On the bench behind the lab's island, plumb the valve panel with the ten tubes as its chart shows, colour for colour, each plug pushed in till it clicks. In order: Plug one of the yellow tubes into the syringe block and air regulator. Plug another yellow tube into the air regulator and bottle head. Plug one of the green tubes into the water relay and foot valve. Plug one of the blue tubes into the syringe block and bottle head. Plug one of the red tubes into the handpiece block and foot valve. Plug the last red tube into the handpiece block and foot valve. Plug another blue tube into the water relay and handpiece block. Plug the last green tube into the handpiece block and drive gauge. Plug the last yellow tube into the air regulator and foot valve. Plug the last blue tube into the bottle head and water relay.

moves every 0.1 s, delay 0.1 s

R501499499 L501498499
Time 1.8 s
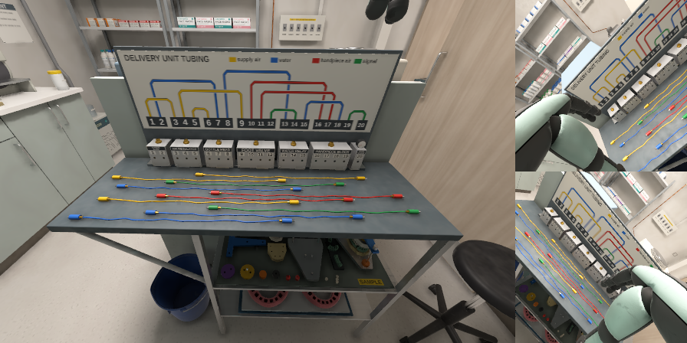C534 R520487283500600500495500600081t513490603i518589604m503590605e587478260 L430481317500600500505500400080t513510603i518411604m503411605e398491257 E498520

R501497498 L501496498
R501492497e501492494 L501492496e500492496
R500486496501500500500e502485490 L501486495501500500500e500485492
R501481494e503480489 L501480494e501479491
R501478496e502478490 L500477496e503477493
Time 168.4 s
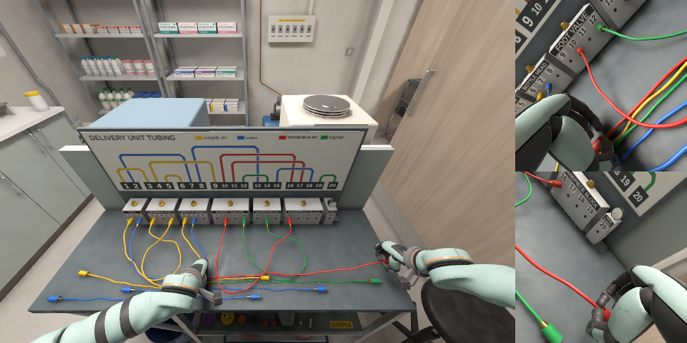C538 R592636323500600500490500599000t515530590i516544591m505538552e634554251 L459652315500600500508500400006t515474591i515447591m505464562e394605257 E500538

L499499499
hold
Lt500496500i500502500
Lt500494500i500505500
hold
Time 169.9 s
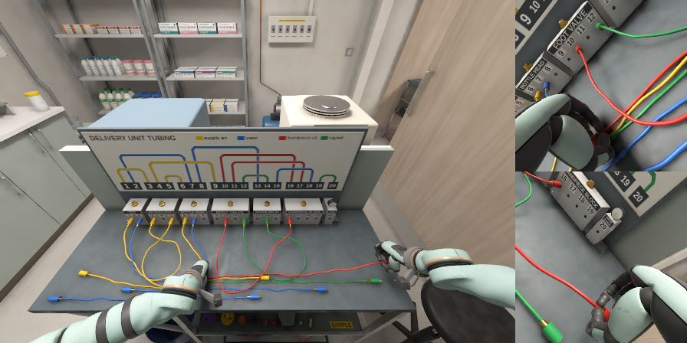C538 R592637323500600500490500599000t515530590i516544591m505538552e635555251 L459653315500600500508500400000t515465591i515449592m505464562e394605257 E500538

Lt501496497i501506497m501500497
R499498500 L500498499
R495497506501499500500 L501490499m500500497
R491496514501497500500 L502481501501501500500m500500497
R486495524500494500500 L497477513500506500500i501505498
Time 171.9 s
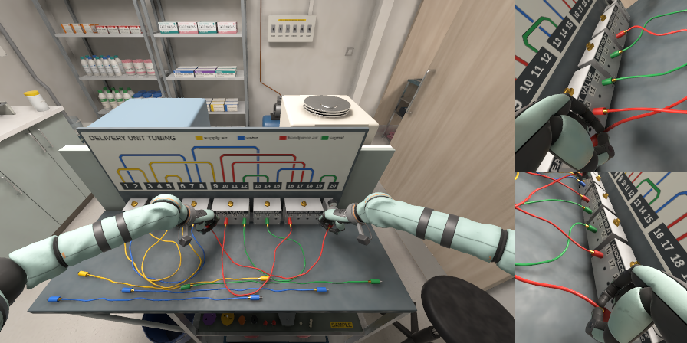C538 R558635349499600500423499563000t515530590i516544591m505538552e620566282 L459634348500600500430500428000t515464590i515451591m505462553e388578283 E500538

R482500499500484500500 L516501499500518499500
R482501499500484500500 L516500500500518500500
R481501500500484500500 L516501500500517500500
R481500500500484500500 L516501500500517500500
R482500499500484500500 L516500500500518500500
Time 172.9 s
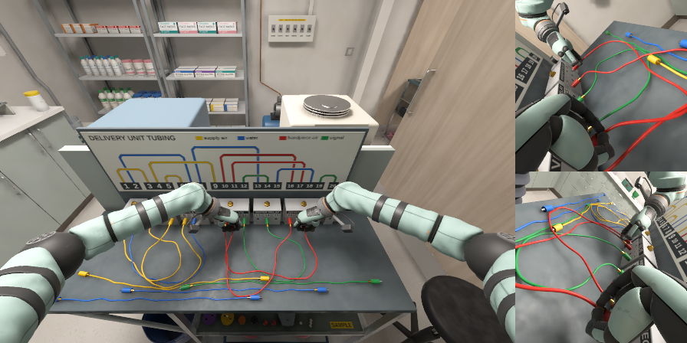C538 R538638350499600500400499508000t515530590i516544591m505538552e604575295 L477638349500600500401500488000t515464590i515451591m505462553e405580296 E500538

R498507503 L502508504500502500500
L500501500
hold
hold
hold
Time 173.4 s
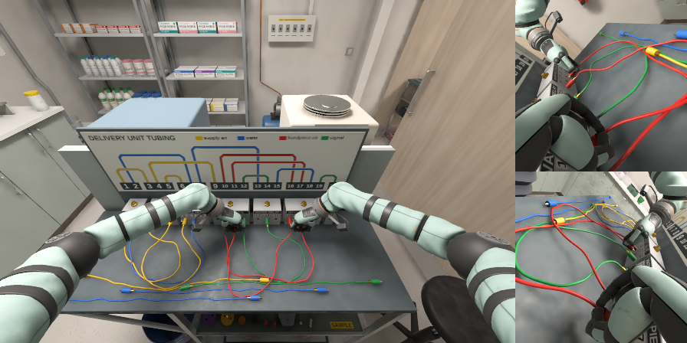C538 R537641352499600500400499504000t515530590i516544591m505538552e601577297 L478641351500600500400500493000t515464590i515451591m505462553e409582298 E500538

hold
R500501501500500499500 L499501501498500500500
R501502502 L498502502496501500500
R501501502 L499500502497500500500
R500499502 L500499502
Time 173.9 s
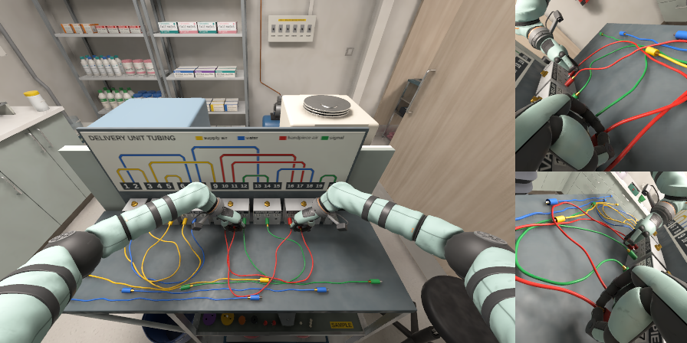C538 R537642353500600500400500504000t515530590i516544591m505538552e600577297 L478642352500600497400500493000t515464590i515451591m505462553e411583298 E500538

R500498502 L500499502
R500498502 L499498502
R499498503 L499498502
R499498503 L500498502
R500499502 L500498502
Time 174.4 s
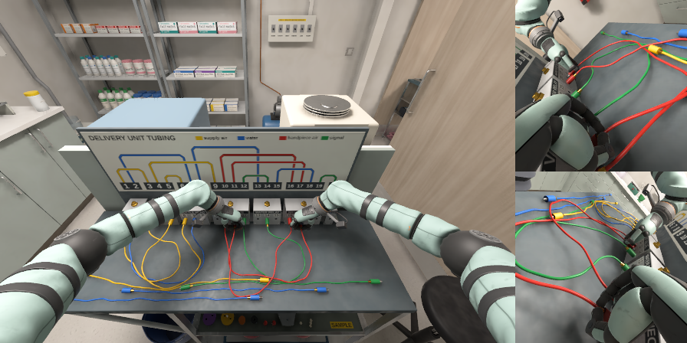C538 R537642355500600500400500504000t515530590i516544591m505538552e598578298 L478642354500600496400500493000t515464590i515451591m505462553e412582299 E500538

R500499503 L500498503
R500498504500500501500 L500497505500500502500
R499498506500500503500 L499496507500500504500
R500500508500500504500 L498497509500500505500
R500500510500500503500 L499499511500500504500
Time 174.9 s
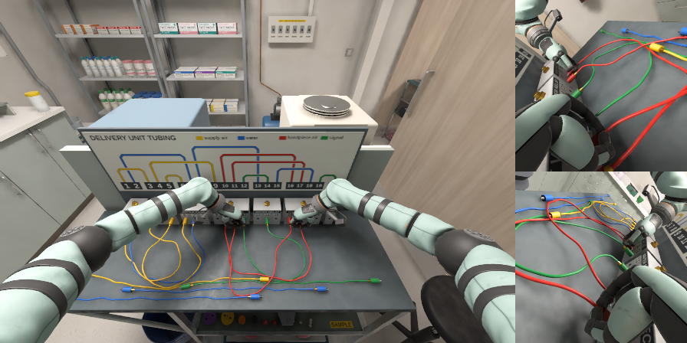C538 R537642357498600500400498504000t516530590i516544591m505538552e596578300 L478642356497600496400497493000t516465590i515451592m505462553e414581302 E500538

R501500513 L499500513500500503500
R501500514500501501500 L497500514
R501500514 L497500514500499500500
L498501512
hold
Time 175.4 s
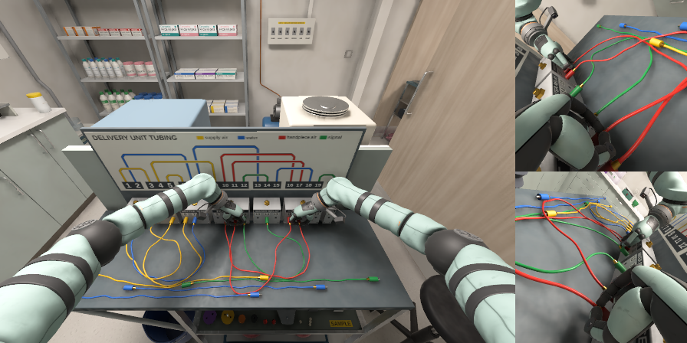C538 R536642361495600500400495504000t516530590i516544591m505538552e593580303 L477642360493600496400493494000t517465590i515451592m505462553e418580306 E500538

R501500509 L498499510
R501499505 L499499506
R500499501 L499500502
L499500502
R500499501
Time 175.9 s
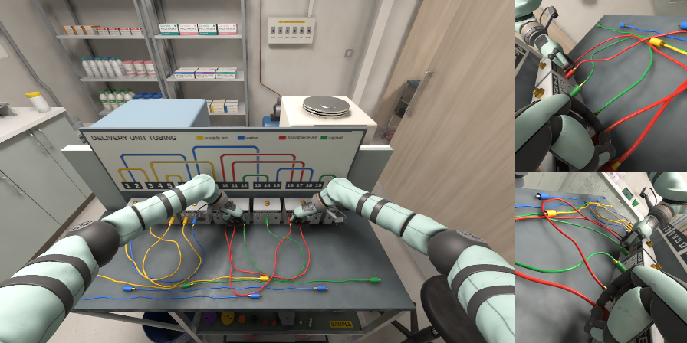C538 R537642360495600501400495504000t516530590i516545591m505538552e595580301 L478642359493600496400493494000t517465590i515451591m505462553e417580304 E500538

hold
L499499502
hold
hold
R500499499i501495498 L499499499i501505498
R500499497t499503499i500498499m500499502 L499499497t499498498i501503498m500500502
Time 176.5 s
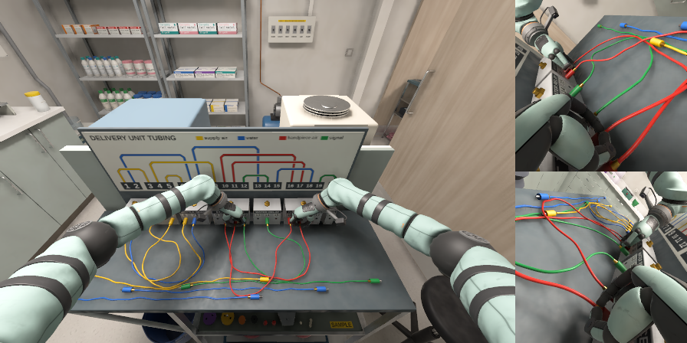C538 R537642359495600500400495504000t516530590i516545591m505538552e595580300 L478642358493600496400493494000t517465590i515451591m505462553e417580304 E500538

Rt499499500i500504500m500498506 Lt499505500i500499500m500501506
R500498497t499496500i499508500m500499506 L499498497t499509501i500497500m500500507
R500491495t499495500i499508500e505493501 L498491495500499500500t499509501i499496501m500500505
R500484493500502500500m500500505 L495484493500497500500t499508500i499497500m500500505
R501485488500508500500m500500504 L485485488500492500500t500503500
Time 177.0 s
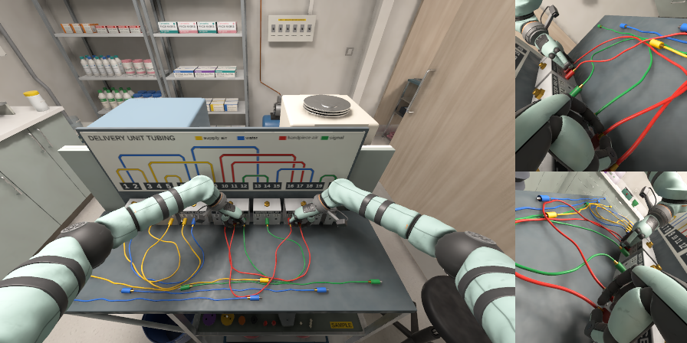C538 R537641357495600500400495504004t515528590i515551591m505536558e598578298 L477641356493600496401493493003t515471590i515448592m505463559e414580302 E500538

R503490483499513499500t500500501 L475491482501487500500m500500502
R503493480499516499500 L471495480501484499500i500501500
R504495480500517500500i500499500 L470496480501484499500i500501500
R504497480500517500500 L470497480500484500500
R504498480499516500500 L470498480500483500500
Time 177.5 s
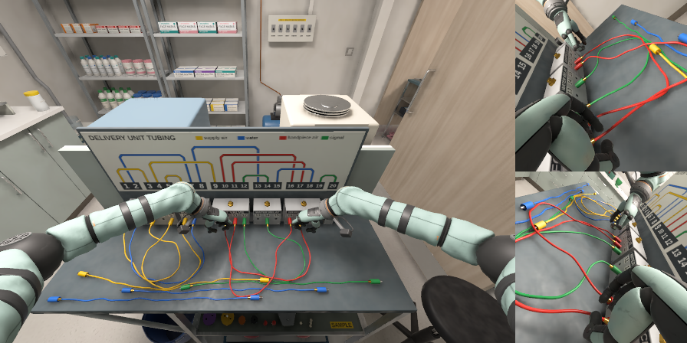C538 R539636349496600501404496529006t514526591i515553591m505536562e610572292 L465636347494600497405494469007t515474590i515447592m505463562e395576292 E500538

R504498481499516500500 L470499481501483500500
R504498480499517500500 L470499481501483499500
R504498480499517500500 L470498480500483499500
R504499480499517499500 L469498480500483500500
R504499481500517499500 L470499480501483500500
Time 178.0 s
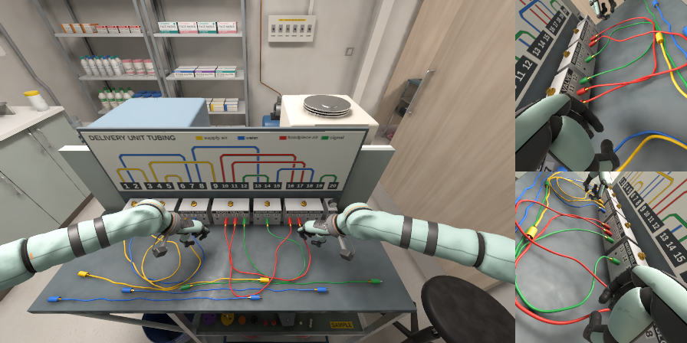C538 R541636338497600501418497557006t514526591i515553591m505536562e618569284 L448636337497600496421495439007t515474590i515447592m505463562e380571276 E500538

R504499481500517500500 L470499480501483500500
R504499481499517500500 L470499481501484500500
R504499481499517499500 L470500480501484500500
R504500481500517499500 L471500480501483500500
R504500481500517500500 L471500481500483500500
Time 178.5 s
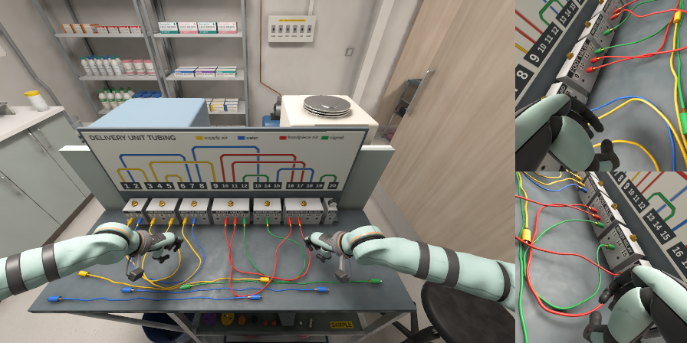C538 R544636328498600500441499581006t514526591i515553591m505536562e622576274 L431636326498600497444497417007t515474590i515447592m505463562e370565259 E500538

R505500481500517500500 L470500480500483500500
R505501480499517499500 L470501480501483500500
R504502480499517499500 L470502481501483500500
R504503481500516499500e496515488 L470503481501483500500
R504503481500516499500 L471503481501483500500
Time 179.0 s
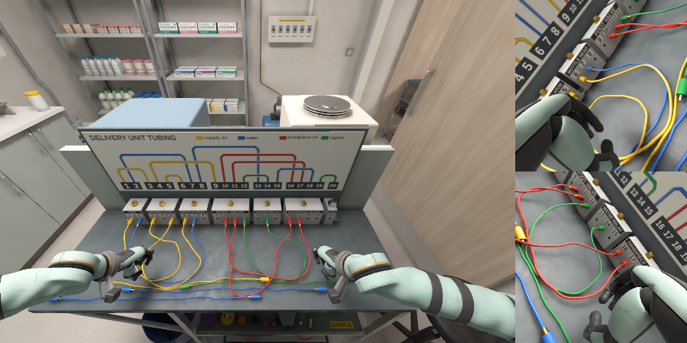C538 R546637318499600500470500596006t514526591i515553591m505536562e622584265 L415637316500600498474498403007t515474590i515447592m505463562e366558244 E500538

R504503483500515500500 L473502482501485500500
R503502487500512500500 L479502486501488501500
R502501490499508499500 L487501490500492501500
R502500495499504499500 L494500495500496500500e500496498
R501499499500501500500 Le500497502
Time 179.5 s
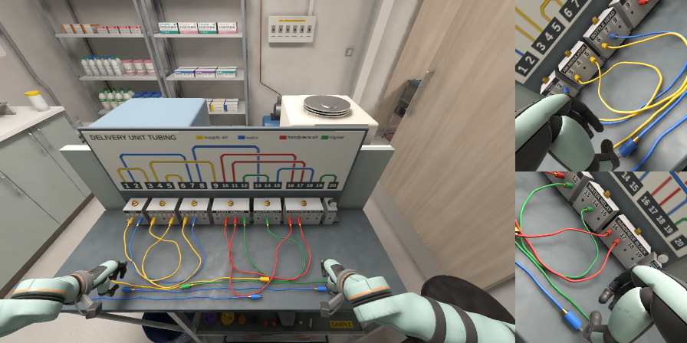C538 R548638310500600500495500600006t514526591i515553591m505536562e619591259 L402639307500600500499500400007t515474590i515447592m505463562e365553235 E500538

L500499500
hold
hold
R501499499
L502498499
hold
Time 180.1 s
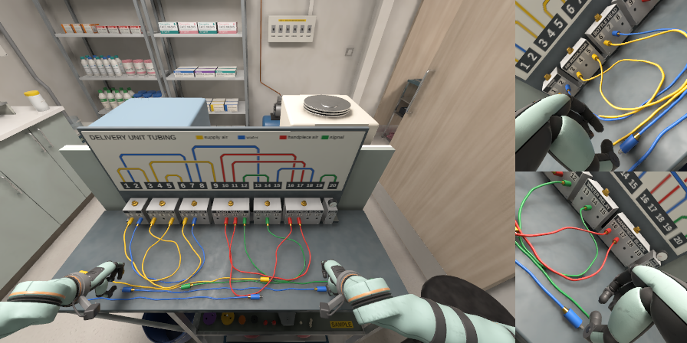C538 R548638309500600500496500600006t514526591i515553591m505536562e619592258 L401639307500600500500500400007t515474590i515447592m505463562e365552235 E500538

hold
hold
R495507499 L505506499500501501500
R490516499 L510515499500502501500
R487522499 L513520499500503500500
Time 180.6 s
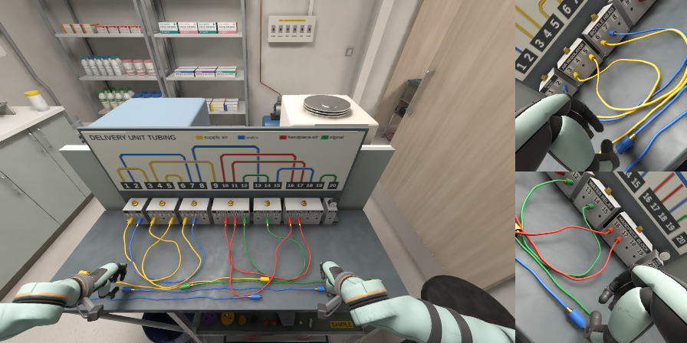C538 R546641309500600500496500600006t514526591i515553591m505536562e618593258 L403641307499600500499500400007t515474590i515447592m505463562e365554235 E500538

R488524499e487514501 L513523498
R493521499e492508500 L508521499500501500500
R499516500e496504499 L502516499500501500500
R501508499e499501499 L501508499
hold
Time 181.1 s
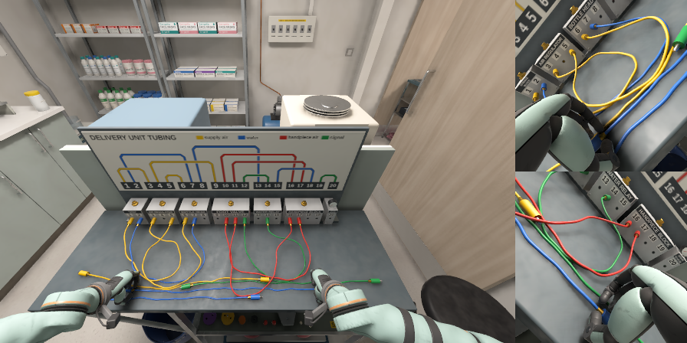C538 R543653309500600500496500600006t514526591i515553591m505536562e613599258 L407652307500600499496499400007t515474590i515447591m505463562e368568234 E500538

L501499499
hold
hold
hold
R501499501
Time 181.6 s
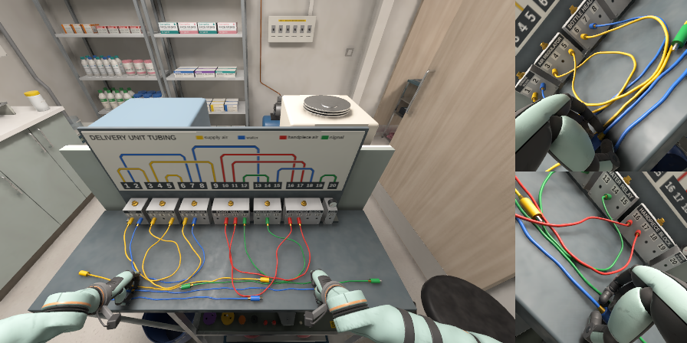C538 R543653309500600500496500600006t514526591i515553591m505536562e613599258 L407653307500600500496500400006t515474590i515447591m505463562e368569234 E500538

hold
R501499500
Li500499501
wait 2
Rt500504499i500495500 Lt500496500i501504501
hold
Lt500496500i501505500
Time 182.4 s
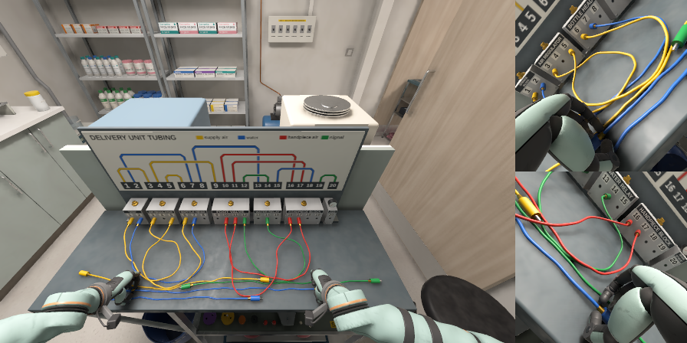C538 R543653310500600500496500600005t515527591i515552591m505536562e613599258 L407652307500600500496500400006t515474591i515447592m505463562e368569234 E500538

Rt500503500i501495500 Lt500497500i500505500
Ri501495500 Li500505500
Rt500503500 Lt500497500i500505500
Rt500500499i500498499 Lt500501500i500501500
Rt501504498i501496497m500500499 Lt500498498i500503498m500500499
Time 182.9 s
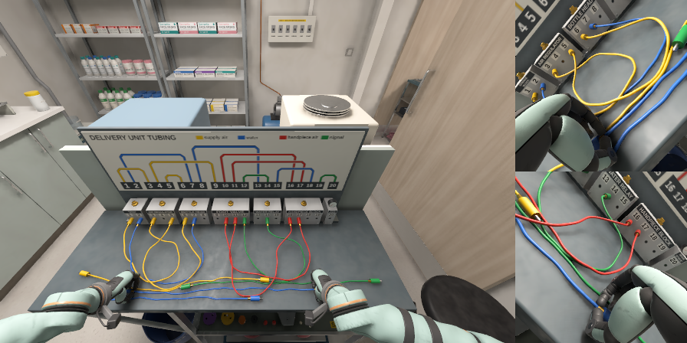C538 R543653310500600500496500600000t515530591i516546592m505536562e613599258 L407652307500600500496500400000t515470591i516454592m505463562e368569234 E500538

Rt501506497i501494496m500500497 Lt500495497i501505497m500500497
Lt500494497i501506497
Rm500500497 Lm500500497
Rm500500497 Li501505498m500500497
hold
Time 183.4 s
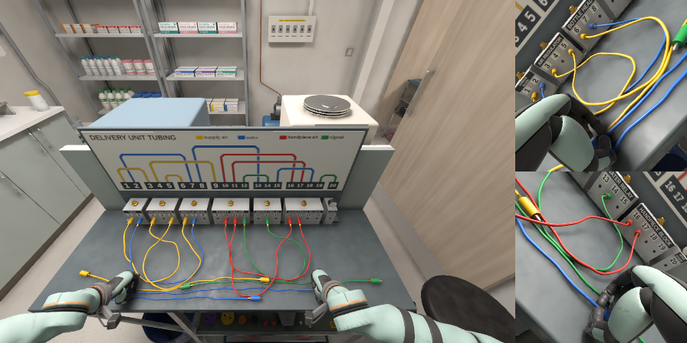C538 R543653309500600500496500600000t515531590i516545591m505536559e613599258 L407653307500600500496500400000t515469590i516455591m506463559e368569234 E500538

Rm500500497 Lm500500497
Le502506494
Le506517483
Rm500500498 Lm500500498e510525476
Le514529474
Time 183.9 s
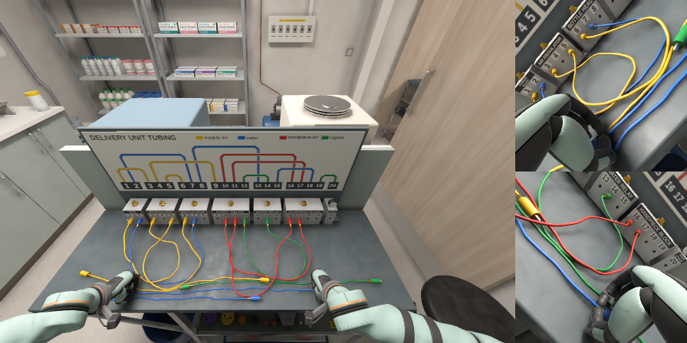C538 R543653309500600500496500600000t515531590i516545591m506537555e613599258 L407653307500600499496499400000t515469590i516455591m506463556e369572231 E500538

Le518531474
Rm500501499 Lm500499498e523534474
Le527536476
R500495499 L502495499e524528481
R498486498 L504487498e511511490
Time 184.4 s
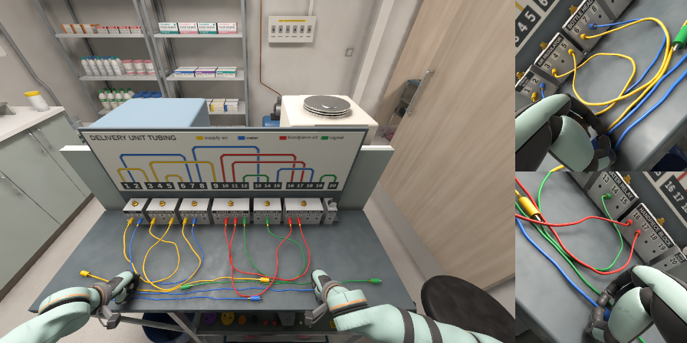C538 R543653310500600500496500600000t515531590i516545591m506537553e613599258 L407653307500600499496499400000t515469590i516455592m506462553e380589217 E500538

R496479498500500503500 L504480498500501498500
R497476498499498508500 L503476498500502492500
R498476498498495513500 L502476498499504487500
R500479498498494515500 L501479498498505484500
R501482498498494516500 L500481498498504483500
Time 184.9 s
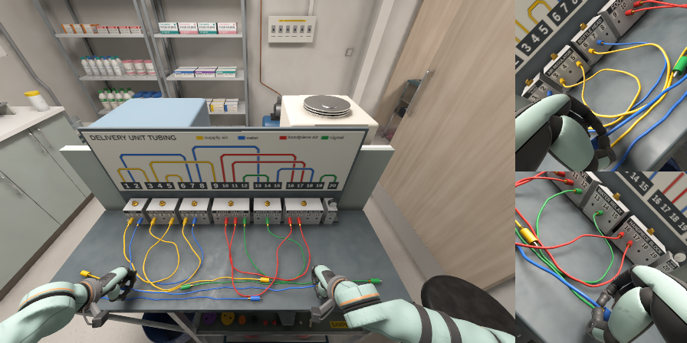C538 R541643309489599498492501600000t515531590i516545591m506537553e618594258 L409643306511599499492500400000t514469590i516455592m506462553e377584215 E500538

R501483498499494517500e521469495 L500481498498504483500
R501482494499493515500 L500481494498507485500e488469506
R501480486498489511500 L500481486498511489500e493475498
R501481478498485507500 L500480479499514494500
R500481473499483503500 L501480474500516497500
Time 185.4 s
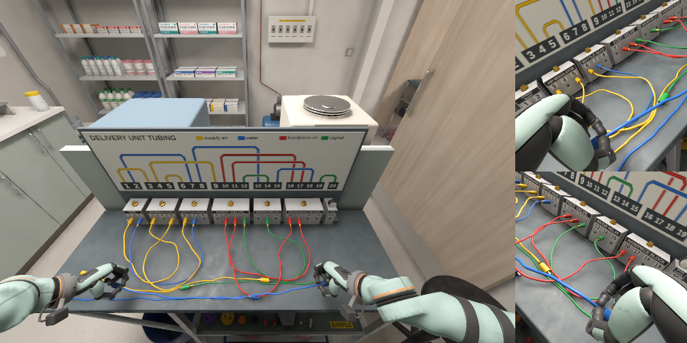C538 R540633305463593491477500597000t515531590i516545591m506537553e628577256 L409633302537592491479499402000t514469590i516455592m506462553e369566217 E500538

R500481480500485500500e509475499 L502481482500515500500
R501479501501489497500e503485507 L501479503501511503500
R502482523502495495500e497491519 L502482524502505505500
R503489540503500493500 L505489541502499507500
R506498549504503491500 L507498549503496509500
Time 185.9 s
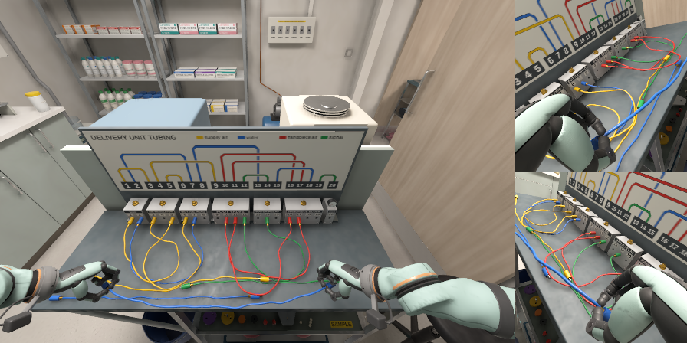C538 R541622302468593484456500590000t515531590i516545591m506537553e631565260 L410622300532594486459500409000t514469590i516455592m506462553e367559220 E500538

R509504551504505490500 L509504550504496510500e499514543
R511507549504505490500 L512506549505496510500
R511508547505504489500 L513507548505496511500
R511508546505504489500 L513507547505496511500
R511508545505504489500 L513507546505496510500
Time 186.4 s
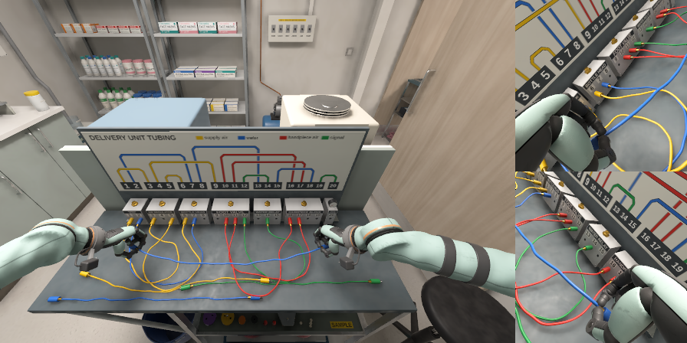C538 R546625329485599493462501593000t515531590i516545591m506537553e625569274 L414625327515599493465498406000t514469590i516455592m506462553e368567243 E500538

R510507540505504491500 L512507541505496509500
R507505530504503493500 L509505530504497507500
R505502518503502495500 L506502517503498505500
R503500506 L503500506
hold
